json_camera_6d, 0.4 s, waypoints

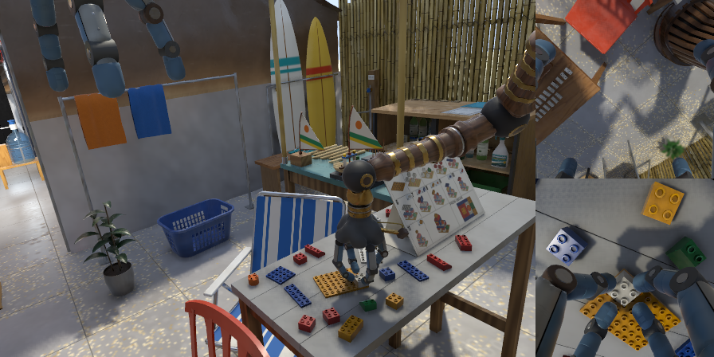R 254 259 1002, 9 94 33, -97 17 -19, 34, tips 0 -27 178, 27 0 178, 0 27 178, -26 0 178. L -199 -105 382, 10 94 33, 77 -28 57, 195, tips 0 110 179, 110 0 179, 0 -110 179, -110 0 179. Base. Camera 642, -10 -94 -33
{"right": {"position": [0.254, 0.259, 1.002], "rotation": [0.236, 0.300, -0.924, -0.967, 0.165, -0.193], "gripper": 0.034, "thumb": [0.000, -0.027, 0.178], "index": [0.027, 0.000, 0.178], "middle": [0.000, 0.027, 0.178], "ring": [-0.026, 0.000, 0.178]}, "left": {"position": [-0.199, -0.105, 0.382], "rotation": [-0.627, -0.203, 0.752, 0.773, -0.282, 0.568], "gripper": 0.195, "thumb": [0.000, 0.110, 0.179], "index": [0.110, 0.000, 0.179], "middle": [0.000, -0.110, 0.179], "ring": [-0.110, 0.000, 0.179]}, "base": [0.000, 0.000, 0.000]}

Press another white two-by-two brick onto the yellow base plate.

{"right": {"position": [0.258, 0.222, 1.039], "rotation": [0.085, 0.322, -0.943, -0.992, 0.117, -0.050], "gripper": 0.043, "thumb": [0.000, -0.031, 0.179], "index": [0.031, 0.000, 0.178], "middle": [0.000, 0.031, 0.178], "ring": [-0.031, 0.000, 0.178]}, "left": {"position": [-0.199, -0.105, 0.382], "rotation": [-0.627, -0.204, 0.752, 0.773, -0.281, 0.568], "gripper": 0.195, "thumb": [0.000, 0.110, 0.179], "index": [0.110, 0.000, 0.179], "middle": [0.000, -0.110, 0.179], "ring": [-0.110, 0.000, 0.179]}, "base": [0.000, 0.000, 0.000]}
